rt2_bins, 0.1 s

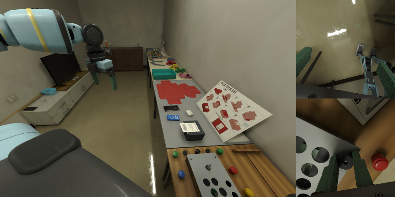R 254 -181 70, 0 0 -100, -95 31 0, 24. L 420 425 413, 0 0 -100, 0 -100 0, 110. Base. Camera 129 40 648, 72 37 -59, 45 -89 0

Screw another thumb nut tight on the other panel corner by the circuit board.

0 128 128 128 128 128 84 209 128 128 128 128 128 128 0 128 128 128
